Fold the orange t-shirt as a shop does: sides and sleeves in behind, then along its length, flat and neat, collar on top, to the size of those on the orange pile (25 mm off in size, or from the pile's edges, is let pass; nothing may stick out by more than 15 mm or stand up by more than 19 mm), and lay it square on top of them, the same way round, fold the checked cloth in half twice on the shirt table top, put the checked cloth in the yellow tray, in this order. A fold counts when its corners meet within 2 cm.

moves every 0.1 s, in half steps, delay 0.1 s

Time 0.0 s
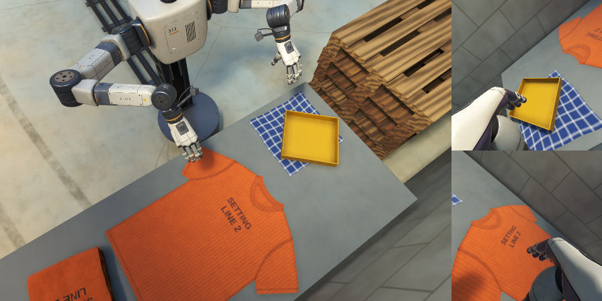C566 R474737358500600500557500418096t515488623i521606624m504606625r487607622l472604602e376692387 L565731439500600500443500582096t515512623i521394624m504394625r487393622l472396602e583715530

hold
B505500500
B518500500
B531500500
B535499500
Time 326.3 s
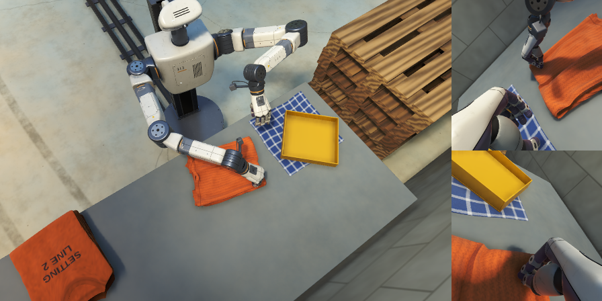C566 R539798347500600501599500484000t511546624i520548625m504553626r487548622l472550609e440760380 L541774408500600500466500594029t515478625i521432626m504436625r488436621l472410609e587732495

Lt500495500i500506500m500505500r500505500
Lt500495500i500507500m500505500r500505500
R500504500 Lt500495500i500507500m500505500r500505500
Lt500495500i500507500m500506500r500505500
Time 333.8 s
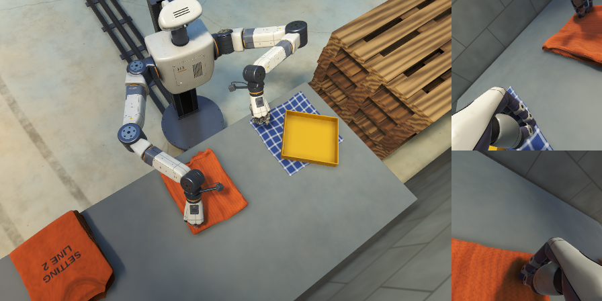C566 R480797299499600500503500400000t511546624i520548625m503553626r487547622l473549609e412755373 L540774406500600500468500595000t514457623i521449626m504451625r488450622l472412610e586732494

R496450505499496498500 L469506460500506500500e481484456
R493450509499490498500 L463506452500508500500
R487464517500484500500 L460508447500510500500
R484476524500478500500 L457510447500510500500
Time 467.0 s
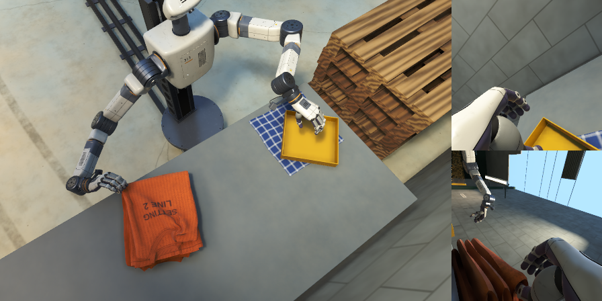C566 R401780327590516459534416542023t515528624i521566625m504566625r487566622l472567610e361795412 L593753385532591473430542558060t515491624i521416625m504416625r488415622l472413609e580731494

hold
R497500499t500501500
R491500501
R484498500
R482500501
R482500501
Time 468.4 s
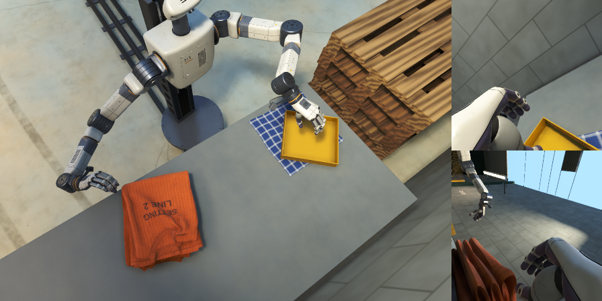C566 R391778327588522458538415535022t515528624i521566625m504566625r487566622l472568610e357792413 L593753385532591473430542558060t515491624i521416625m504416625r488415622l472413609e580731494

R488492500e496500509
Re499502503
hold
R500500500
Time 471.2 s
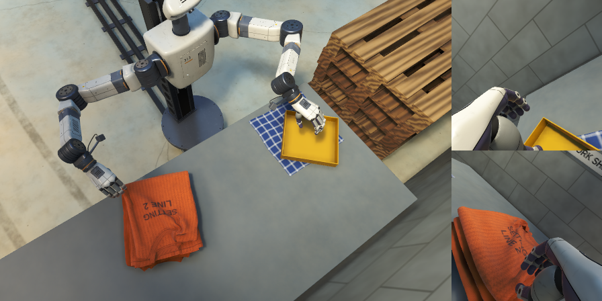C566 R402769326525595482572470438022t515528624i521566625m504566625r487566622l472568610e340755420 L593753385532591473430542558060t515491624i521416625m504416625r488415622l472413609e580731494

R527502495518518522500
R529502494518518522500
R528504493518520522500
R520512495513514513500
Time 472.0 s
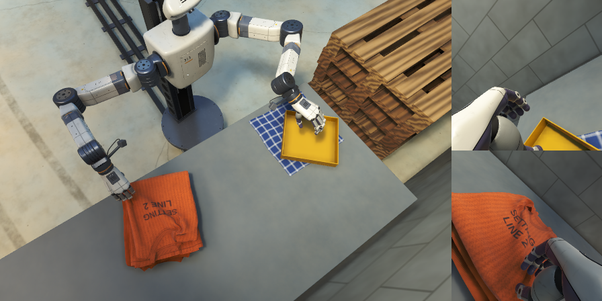C566 R409775325503600496563495423022t515528624i521566625m504566625r487566622l472568610e344746409 L593753385532591473430542558060t515491624i521416625m504416625r488415622l472413609e580731493

R500518500
R501514502
R501512502
R499510503
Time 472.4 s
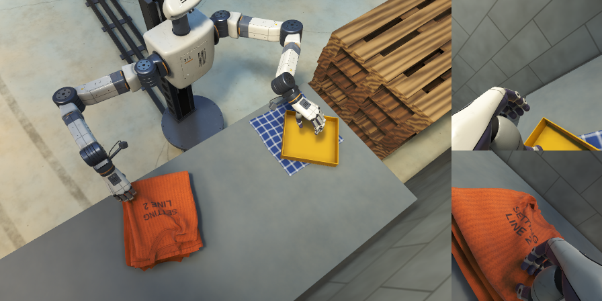C566 R409778325503600496563495423022t515528624i521566625m504566625r487566622l472568610e344746410 L593753385532591473430542558060t515491624i521416625m504416625r488415622l472413609e580731494

R498512501
R498512501
R500512500
R501512502
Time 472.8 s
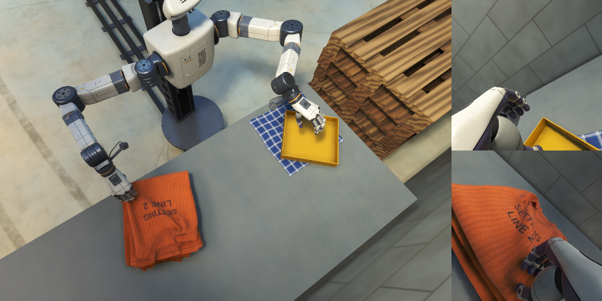C566 R408781325503600496563495423022t515529624i521566625m504566625r487566622l472568610e343746410 L593753385532591473430542558060t515491624i521416625m504416625r488415622l472413609e580731494

R499512503
hold
Rt500499500
R500496500
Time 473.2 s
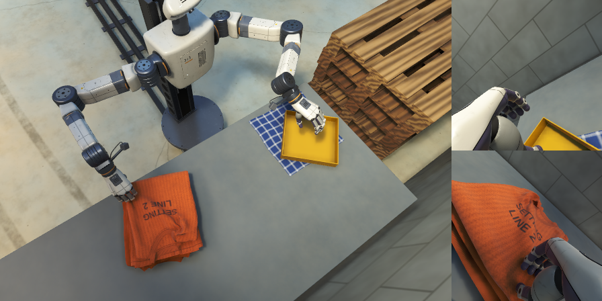C566 R408782326503600496563495423021t515529624i521566625m504566625r487566622l472568610e343746411 L593753385532591473430542558060t515491624i521416625m504416625r488415622l472413609e580731494

R500486500
R500478500
R502476499
R511470491
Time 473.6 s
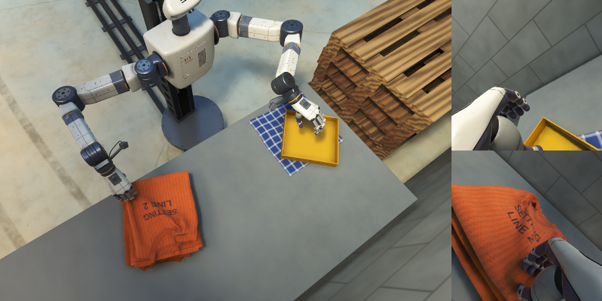C566 R408779326503600496563495423022t515528624i521566625m504566625r487566622l472568610e343746411 L593753385532591473430542558060t515491624i521416625m504416625r488415622l472413609e580731494

R521462481
R529458474
R530458473
R542470466500496500500
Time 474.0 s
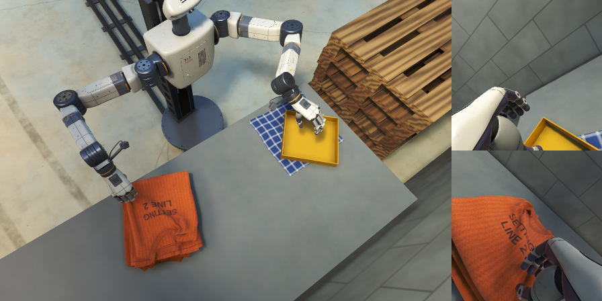C566 R413772322503600496563495423022t515528624i521566625m504566625r487566622l472568610e346745405 L593753385532591473430542558060t515491624i521416625m504416625r488415622l472413609e580731494

R555486456497492499500
R567498449497490499500
R571500447498492497500
R569498448498492497500
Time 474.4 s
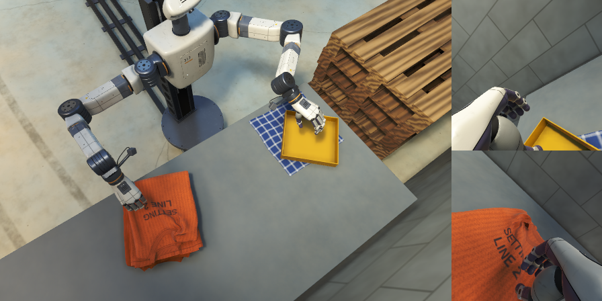C566 R424769313504600496567494426022t515528624i521566625m504566625r487566622l472568610e354745394 L593753385532591473430542558060t515491624i521416625m504416625r488415622l472413609e580731493

R567498449496490498500
R569498448496490498500
R568498446496490498500
R568498446497490499500e567492451 Le500500500
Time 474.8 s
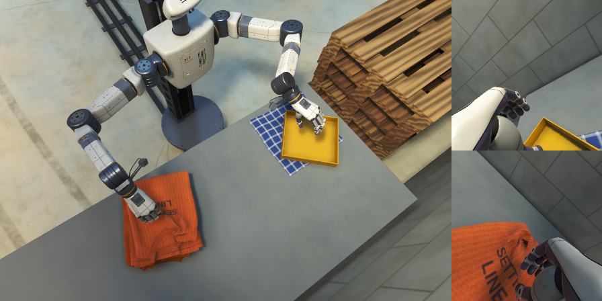C566 R439768302506600495572492431022t515528624i521566625m504566625r487566622l472568610e365745382 L593753385532591473430542558060t515491624i521416625m504416625r488415622l472413609e580731493

R567498449497490499500
R547496465
R521500485
hold
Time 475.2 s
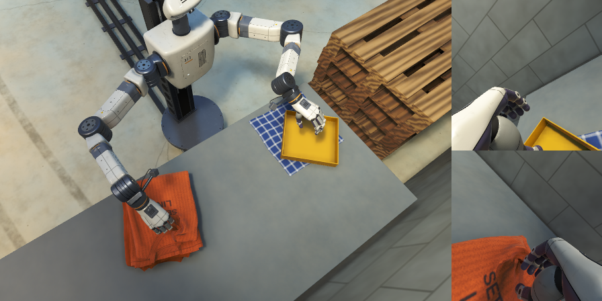C566 R450768293507600494576491435022t515528624i521566625m504566625r487566622l472568610e379743373 L594753385532591473430542558060t515491624i521416625m504416625r488415622l472413609e580731494

R497498499499500498500
hold
R500500500
hold
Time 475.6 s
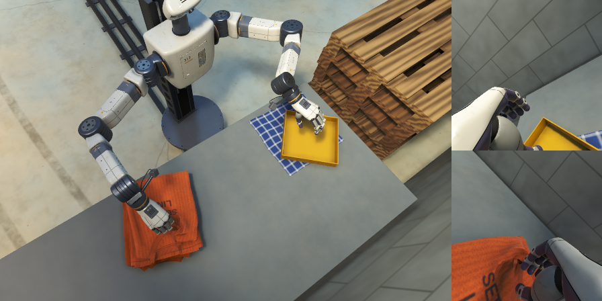C566 R450768293508599494576490435022t515528624i521566625m504566625r487566622l472568610e379743373 L593753385532591473430542558060t515491624i521416625m504416625r488415622l472413609e580731494

R502504499
R504508500
R509512499
R511514498
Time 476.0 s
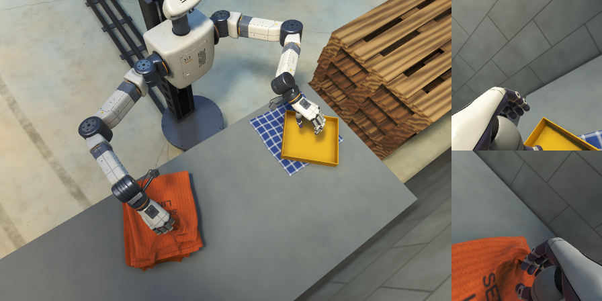C566 R451769293508599494575490435022t515528624i521566625m504566625r487566622l472568610e379744373 L593753385532591473430542558060t515491624i521416625m504416625r488415622l472413609e580731494

R512518497
R515520498
R517520497
R515520498
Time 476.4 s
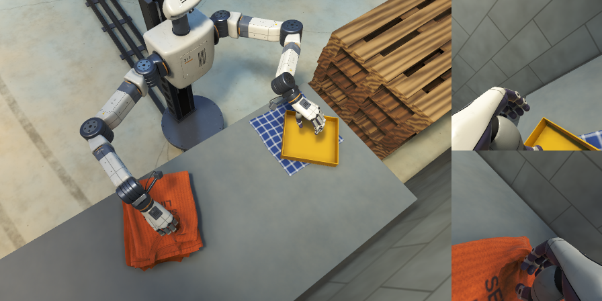C566 R453773293508599494576490435022t515528624i521566625m504566625r487566622l472568610e380744372 L593753385532591473430542558060t515491624i521416625m504416625r488415622l472413609e580731494

R508524498
R504524500
R503522498
R502518499
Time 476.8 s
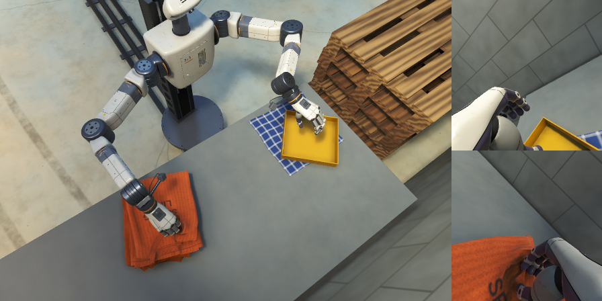C566 R455777292508599494576490435022t515528624i521566625m504566625r487566622l472568610e381745372 L593753385532591473430542558060t515491624i521416625m504416625r488415622l472413609e580731494

R502514499
R502508499
hold
hold
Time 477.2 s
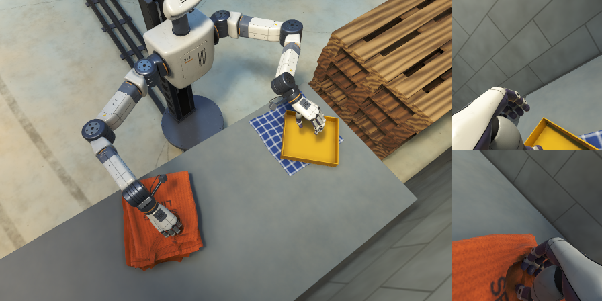C566 R455780292508599494576490435022t515528624i521566625m504566625r487566622l472568610e381746372 L593753385532591473430542558060t515491624i521416625m504416625r488415622l472413609e580731494

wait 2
R500504500
R500506500
R500508500
R500508500497500499500
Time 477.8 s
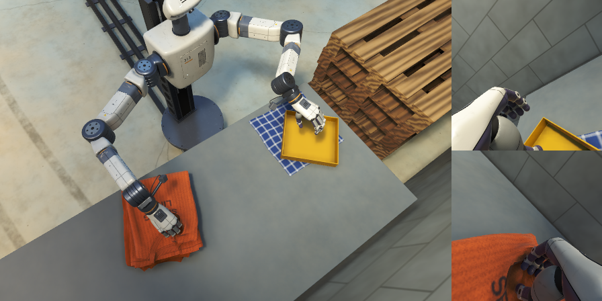C566 R455780292508599494575490435022t515528624i521566625m504566625r487566622l472568610e381746372 L593753385532591473430542558060t515491624i521416625m504416625r488415622l472413609e580731494

R500508500
R498508501
R500508500
R500508500
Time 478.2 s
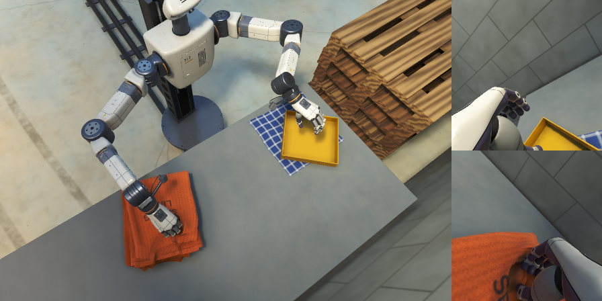C566 R455782292508599492575489435022t515528624i521565625m504566625r487566622l472568610e380747372 L593753385532591473430542558060t515491624i521416625m504416625r488415622l472413609e580731494

R500508500
R500510500
R500510500
R500510500t501499501
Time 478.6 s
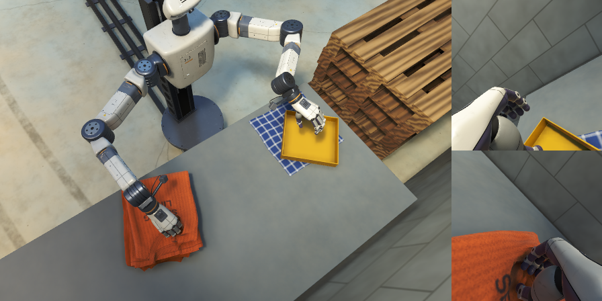C566 R455783292508599492575489435021t515529624i521566625m504566625r487566622l472568610e380747372 L593753385532591473430542558060t515491624i521416625m504416625r488415622l472413609e580731494

R500512500
R499502498
hold
R502502499
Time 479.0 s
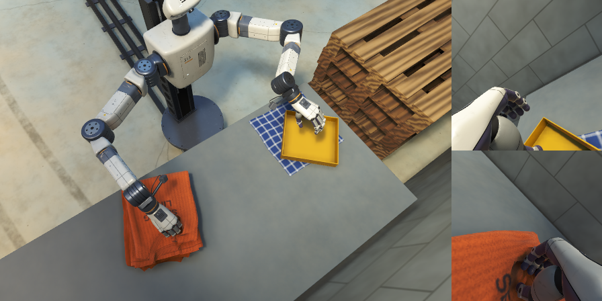C566 R455783292508599492575489435021t515530624i521566625m504566625r487566622l472568610e380747373 L593753385532591473430542558060t515491624i521416625m504416625r488415622l472413609e580731494

Rt501498500
hold
Rt501497500
Rt501497501
hold
R500504500499498498500
R498504501498498497500
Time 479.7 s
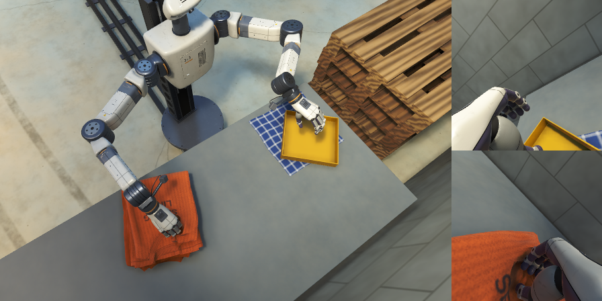C566 R455783292508599492575489435022t515529624i521565625m504565625r487566622l472568610e380747372 L593753385532591473430542558060t515491624i521416625m504416625r488415622l472413609e580731494

R498504501497500495500
R498506501496500493500
R498506501493500492500
R498506501493500492500
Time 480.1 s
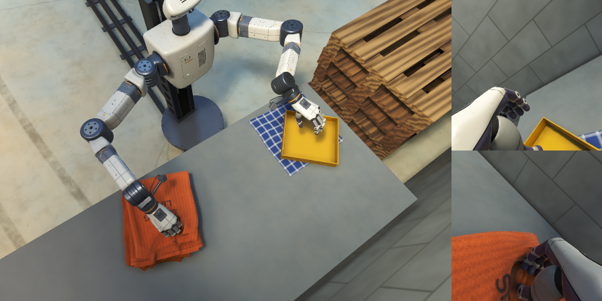C566 R455783292511599490575485436021t515529625i521565625m504565625r487566622l472568610e378747373 L593753385532591473430542558060t515491624i521416625m504416625r488415622l472413609e580731494

R500506500496500493500t502497500
R500508500497500495500
R500508500497500495500
hold
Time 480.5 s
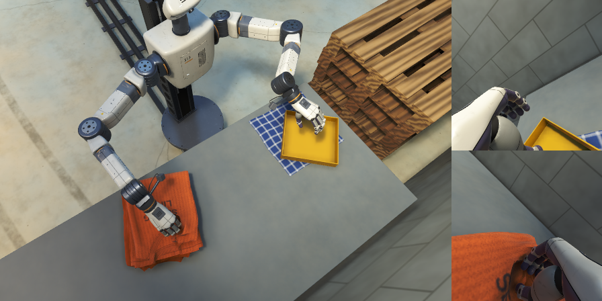C566 R455782292516598486575479437022t515529624i521565625m504565625r487566622l472568610e376748375 L593753385532591473430542558060t515491624i521416625m504416625r488415622l472413609e580731494

hold
Rt501497501r500497500l500497500
Rt501503500i500498500m500499500r500494500l500495500
Rt501507498i500496499m500498499r500495500
